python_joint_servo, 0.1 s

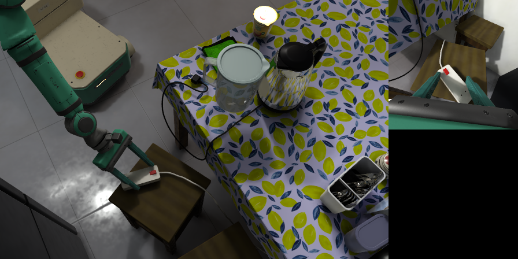R joints 57 59 -130 40 -1 13 84, 708 -332 507, 65 13 -75, 19 -98 0, 80. Camera 1053 -529 1622, -26 35 -90, 78 63 2
arm.servo_j([0.999, 1.036, -2.272, 0.706, -0.016, 0.232, 1.462])
arm.gripper.move(0.080)

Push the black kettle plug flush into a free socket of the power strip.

arm.servo_j([0.987, 1.025, -2.268, 0.679, -0.015, 0.239, 1.463])
arm.gripper.move(0.078)
